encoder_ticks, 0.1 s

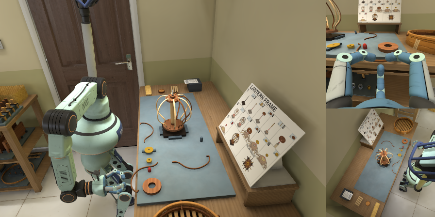R joints 98 80 97 77 97 -58, 148 -401 45, 100 9 1, 8 -86 -50, 25, tips 0 -20 132, 18 10 132, -18 10 132. Torso joints 307. Base. Camera 310 -1094 851, 4 85 -52, 100 -7 -5
3161,2963,3155,2928,3146,1387,25,0,-20,132,18,10,132,-18,10,132,307,0,0,2048

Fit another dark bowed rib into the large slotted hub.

3140,2985,3143,2950,3142,1378,25,0,-21,133,18,10,132,-18,11,132,307,0,0,2048
